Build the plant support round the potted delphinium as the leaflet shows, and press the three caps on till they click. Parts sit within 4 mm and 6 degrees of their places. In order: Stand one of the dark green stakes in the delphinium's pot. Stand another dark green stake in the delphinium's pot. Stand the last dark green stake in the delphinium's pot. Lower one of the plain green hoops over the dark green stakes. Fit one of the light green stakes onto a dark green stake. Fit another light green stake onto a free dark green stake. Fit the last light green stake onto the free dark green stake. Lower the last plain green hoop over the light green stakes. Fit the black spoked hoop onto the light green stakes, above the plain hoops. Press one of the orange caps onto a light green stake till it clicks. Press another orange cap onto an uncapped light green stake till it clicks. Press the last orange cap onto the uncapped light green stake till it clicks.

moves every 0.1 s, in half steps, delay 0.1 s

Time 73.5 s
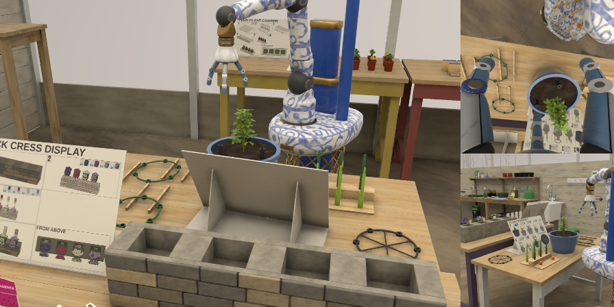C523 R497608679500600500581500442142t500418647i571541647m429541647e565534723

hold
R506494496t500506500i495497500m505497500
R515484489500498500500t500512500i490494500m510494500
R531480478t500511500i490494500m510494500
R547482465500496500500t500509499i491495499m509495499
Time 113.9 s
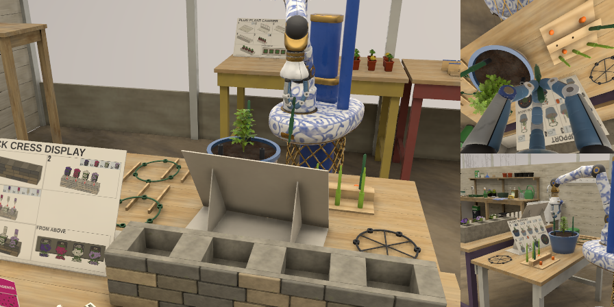C523 R552610622501600500534500406003t500494647i511507647m491505646e561527700

hold
R500500500
hold
B506497500
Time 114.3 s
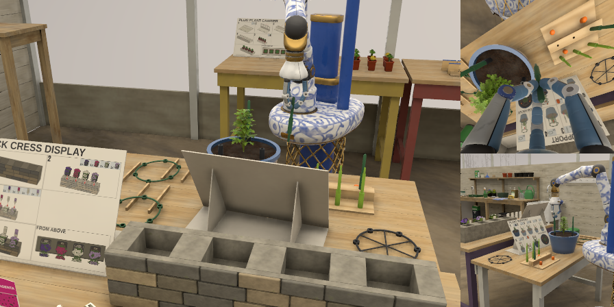C523 R552610622500600501534500406004t500494646i511507647m491505646e561527700

B516493500
B526489500
B532487500
B534486501
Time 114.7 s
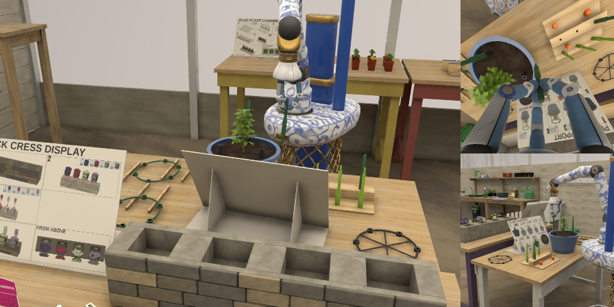C523 R545610617500600501534500406004t500494646i511507647m491505646e555527697

B531487501
B525490500
B515494500
hold
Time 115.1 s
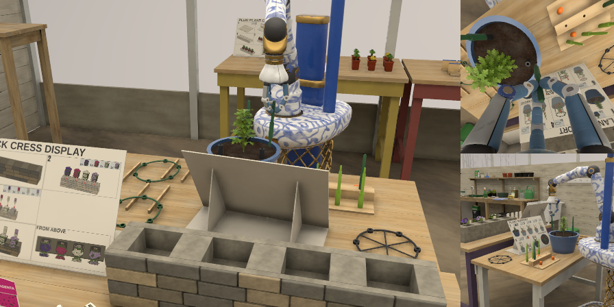C523 R534610610501600501534500406004t500494646i511507647m491505646e543527689

hold
hold
hold
hold
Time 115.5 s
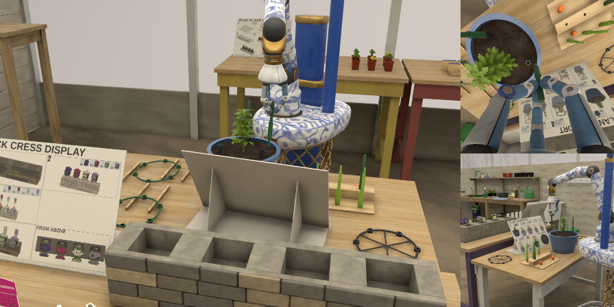C523 R534610610500600501534500406004t500494646i511507647m491505646e543527689

hold
R492492494500496500500
R479486489500490500500
R458482481500482500500t501508496i486491491
R438478477500476500500
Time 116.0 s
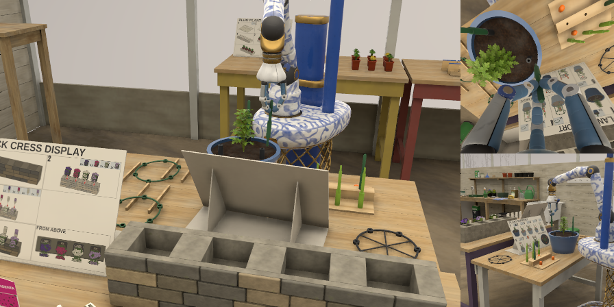C523 R532609609500600501537500407004t500494646i511507647m491505646e542528688

R418478479500470500500
R404478491500466500500t501510495i485490490m513496492
R401480509499464502500t501511494i483489489m515495491
R404484530499464502500t501512494i482489488m517494491
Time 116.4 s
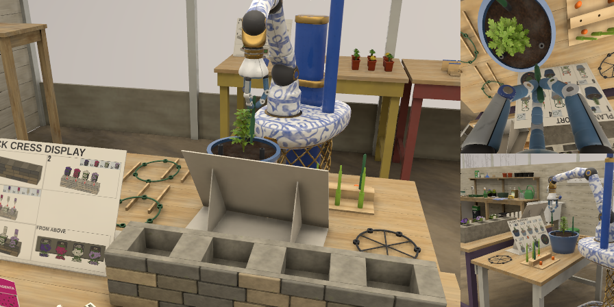C523 R516604605501600501556500417003t500493647i511507647m491505646e535531684

R410490550500464500500t501512494m516494491
R420498563500466500500t501512494
R442512563499470502500t501512494
R463524554499478502500
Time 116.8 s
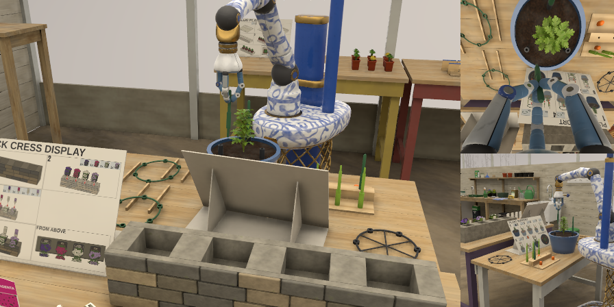C523 R497602615501600500575500434003t500494647i511507647m491505646e529531689

R479530535502488501500
R491530516
R498520504t501510495i484490490m514495492
R499508502500500500500t501507496i486491492m511496494
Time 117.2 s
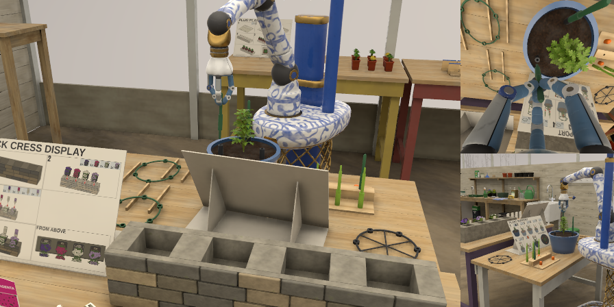C523 R492609623500600501582500442003t500494647i511507647m491505646e529529693

Rt501508496
Rt501508496i485491491
Rt501508496
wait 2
R499502502502500496500
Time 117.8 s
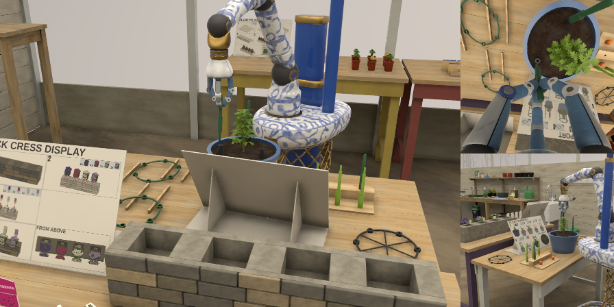C523 R491609623500600500582500442004t500494647i511507647m491505646e529529693

R498508506504500495500
R495514507505500493500
R496516505505500493500
R497514503
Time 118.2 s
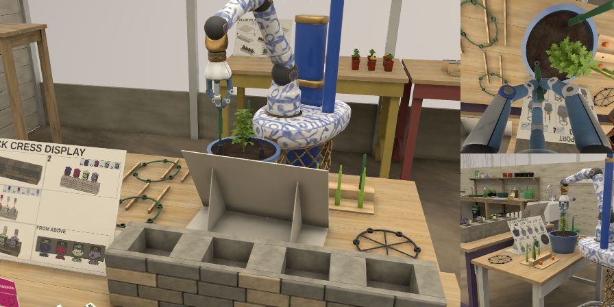C523 R491612624505600504582498442004t500494647i511507647m491505646e526531692

R500510500
R501506498
R501506498
R498508499
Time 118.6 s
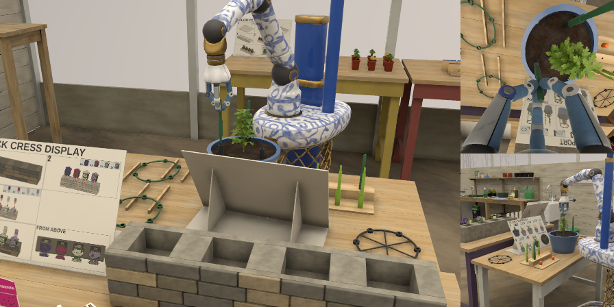C523 R491614624505600504582498442004t500494647i511507647m491505646e526531691

R500510500t501508496i484490490m511497494
hold
hold
hold
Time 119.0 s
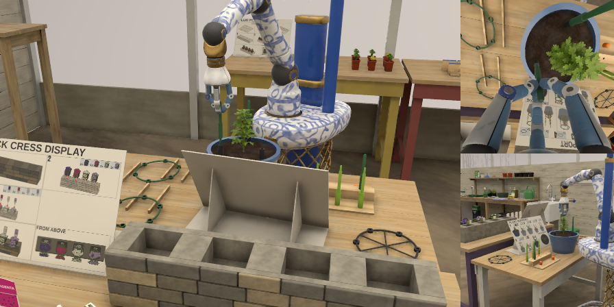C523 R491615624505600504582498442004t500494647i511507647m491506646e525532691

R500510500
R500520500
R500526500
R499526502
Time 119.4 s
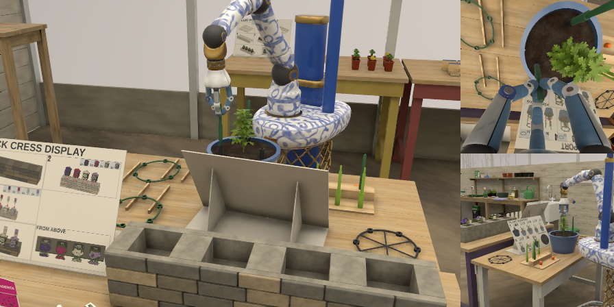C523 R491618624505600504582498442004t500494647i511507647m491506646e525532690

R499520502
R500514500t501508496
Rt501508496
R500502500t501508496
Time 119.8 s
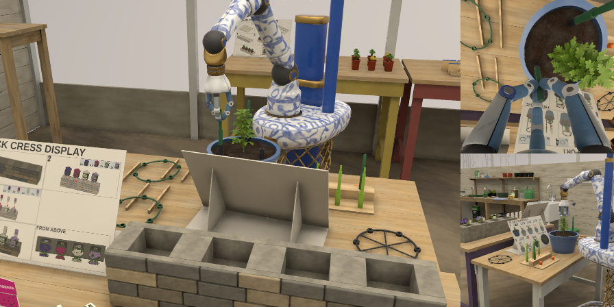C523 R491622624505600504582498442004t500494647i511507647m491506646e524533690

Rt501507496
Rt501507496
Rt501506497i487493492m508497496
Rt500502499i496497498m503499499
R500498500t500499500i501500500m499500500
R500496500t500499500i501500500m499501500
R500494500t500498500i501501500m498501500
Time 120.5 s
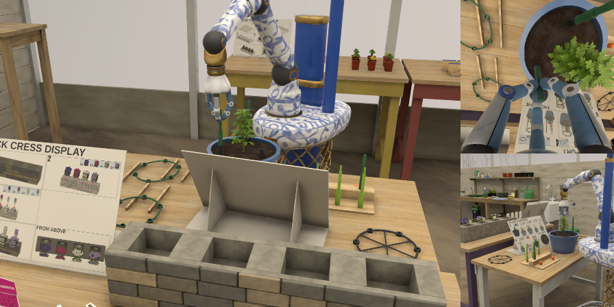C523 R491622624505600504582498442006t500493647i512507647m490506646e524533690

R500480500t500498500i502501500m498502500
R500464500t500493500i504503500m495503500
R500446500t500487499i509505499m491506500
R503438499t500484499i511506499m488507500
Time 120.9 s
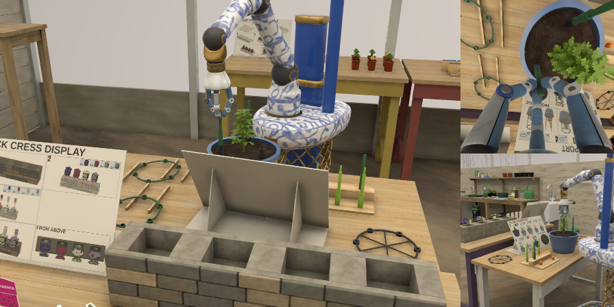C523 R491616624505600504582498442014t500488647i515509647m486508646e526531691

R514436493i507504499m492505500
R530440484500498500500t500494500i503501500m496502500
R555456471499496502500
R579474461499496502500
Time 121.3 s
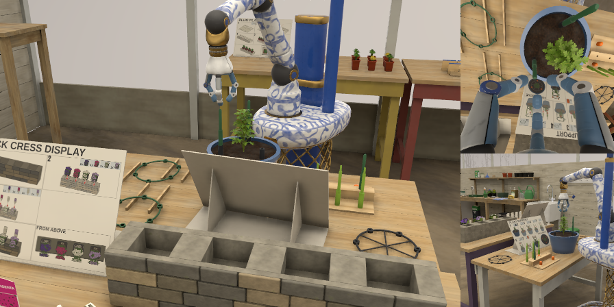C523 R494605622505600503582498443036t500474646i523514646m477513646e528530692

R595492459500496500500
R603506460498494499500
R607516461498494499500
R607522466500496500500
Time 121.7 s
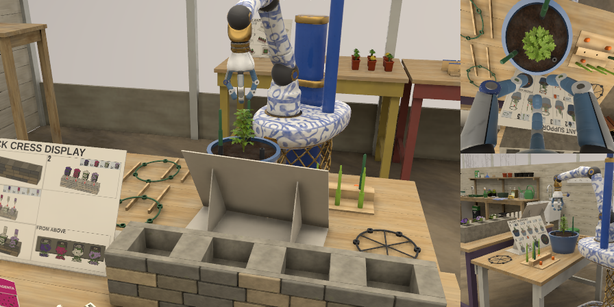C523 R512602614504600503584499446036t500474646i523513647m477513646e534529689

R608526469499496502500
R608528473497496501500
R609530477498496499500
R607532481498496499500
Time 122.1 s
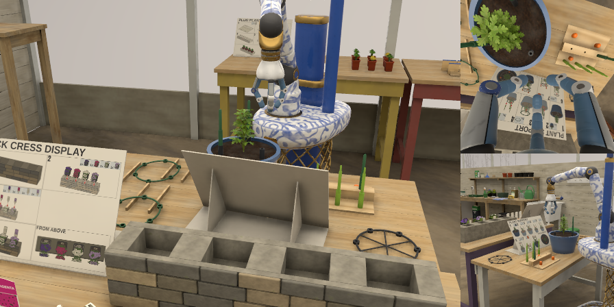C523 R538608606502600503586499448036t500474646i523513647m477513646e541530684

R607532481498496499500
R607534486498496499500
R608536490498494499500
R609536493
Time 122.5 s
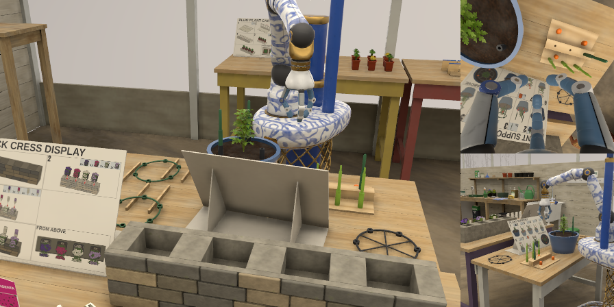C523 R561615602502600502587500451036t500474646i523513647m477513646e546532678

R607538496498496499500
R607538498497496501500
R607540503497496501500
R605542506498496499500
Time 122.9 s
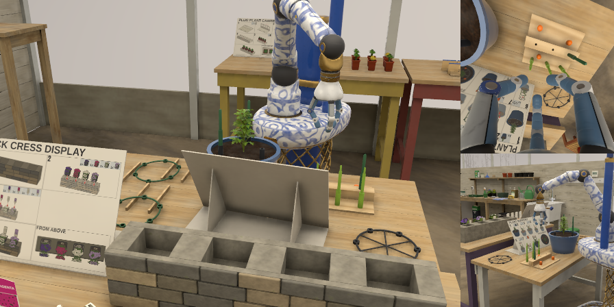C523 R584624601501600501589500454036t500474646i523513647m477513646e553535671

R602546509498496499500
R599548512498496499500
R587548514498496499500
R567546515
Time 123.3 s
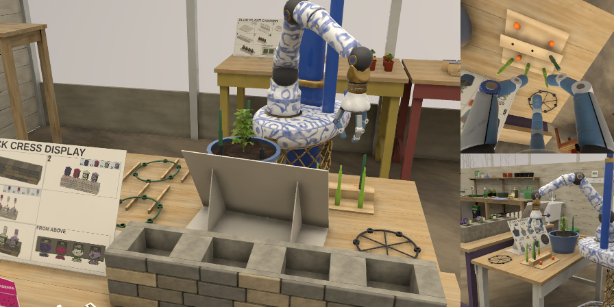C523 R605634603500600501590500456036t500474646i523513647m477513646e563540664

R541542510498498499500
R522536505
R508520501
R500506500
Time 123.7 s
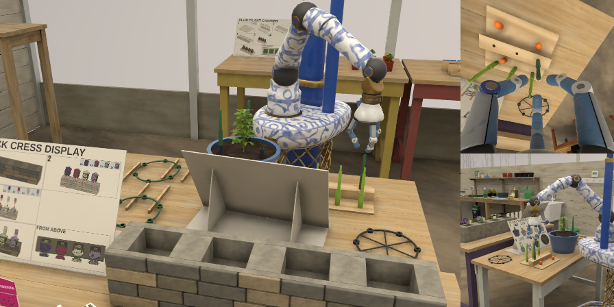C523 R613642605500600500591500458036t500474646i523513647m477513646e566543661

hold
hold
hold
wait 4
R500512500t500505500i496498500m504498500
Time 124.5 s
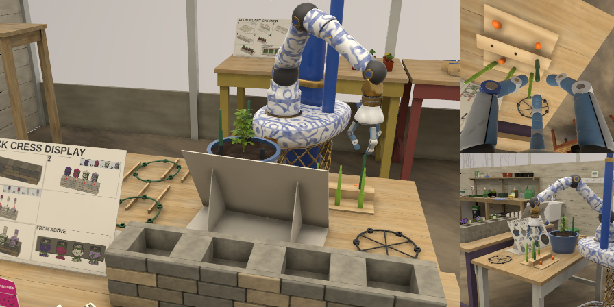C523 R613642605500600500591500458036t500474646i523513647m477513646e566543661

R501528498502500501500
R501544498i496498500m504498500
R501550498t500505500i496497500m504498500
R500544500i496497500m504498500
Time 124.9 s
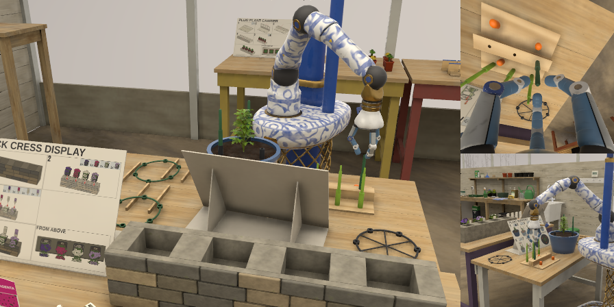C523 R613648604500600501591500458028t500478646i519511647m480511646e567546659

R500534500t500504500i496497500m504498500
R500520500t500505500i495498500m504498500
Ri495498500m504497500
Rt500505500i495498500m504497500
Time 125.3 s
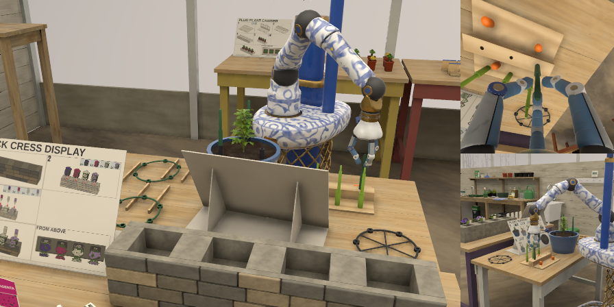C523 R613655604500600501591501458018t500483646i515508647m485509646e568549656

Rt500505500i495497500m504497500
Rt500505500i495497500m504498500
Rt500503500i499499500m504498500
R499496502t500499500m504498500
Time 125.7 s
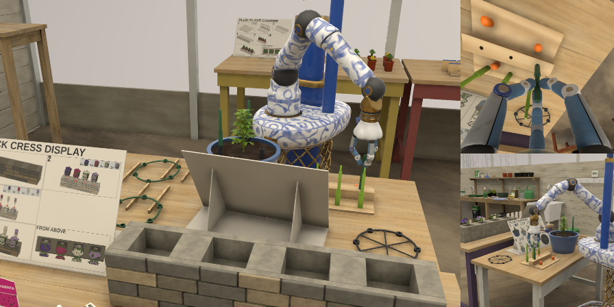C523 R613655604500600501591500458007t500489647i510507648m489506647e568549656

R499484502t500503498i495496497m503498498
R500470500t500509495i488492493m508495494
R500456500t500512495i485492492m510494493
R496450500
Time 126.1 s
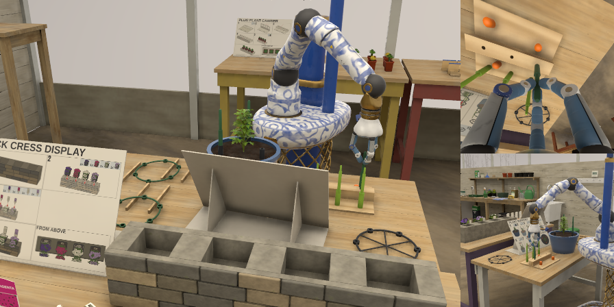C523 R613652604500600501591500458006t500489647i510506647m491505646e567547658

R482442501500504500500t500510495i487492492
R464440505500508500500t500509495
R437438507500512500500
R419438508502514501500t500510495i486490491m512493493
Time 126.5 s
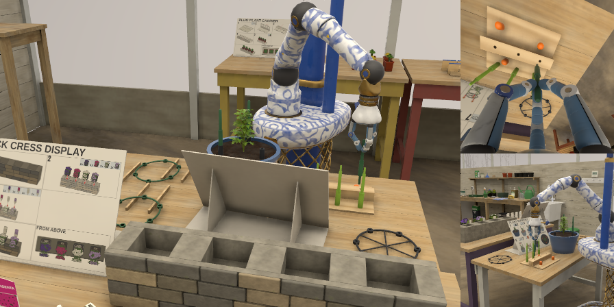C523 R608639605500600500589500454004t500490646i509506647m491505646e562539665

R406440507502514501500t500512494i485489490m513492492
R402446507502514501500t500513493i483488489m515492491
R399450509502514501500
R399452509502514501500
